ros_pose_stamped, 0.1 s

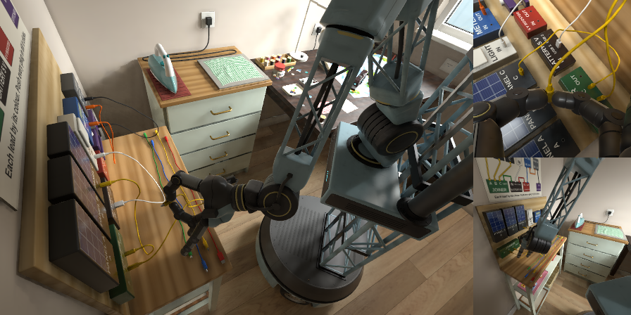R 553 469 991, 87 21 -44, -48 33 -81, 4, tips 0 -18 158, 30 116 164, 0 10 160, -30 127 155. Base. Camera 335 702 1519, 18 -64 -75, -92 -37 10
pose: {position: {x: 0.5530, y: 0.4687, z: 0.9906}, orientation: {x: -0.531, y: 0.660, z: -0.225, w: 0.481}}
gripper: {position: 0.0041}
thumb: {thumb_x: 0.0000, thumb_y: -0.0177, thumb_z: 0.1582}
index: {index_x: 0.0303, index_y: 0.1165, index_z: 0.1640}
middle: {middle_x: 0.0000, middle_y: 0.0097, middle_z: 0.1604}
ring: {ring_x: -0.0303, ring_y: 0.1266, ring_z: 0.1550}
base: {forward: 0.0000, left: 0.0000, turn_left: 0.000}

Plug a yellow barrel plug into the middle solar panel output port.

pose: {position: {x: 0.5808, y: 0.4841, z: 0.9923}, orientation: {x: -0.491, y: 0.703, z: -0.200, w: 0.474}}
gripper: {position: 0.0000}
thumb: {thumb_x: 0.0000, thumb_y: -0.0108, thumb_z: 0.1545}
index: {index_x: 0.0303, index_y: 0.1213, index_z: 0.1593}
middle: {middle_x: 0.0000, middle_y: -0.0010, middle_z: 0.1540}
ring: {ring_x: -0.0303, ring_y: 0.1260, ring_z: 0.1559}
base: {forward: 0.0002, left: 0.0000, turn_left: 0.000}
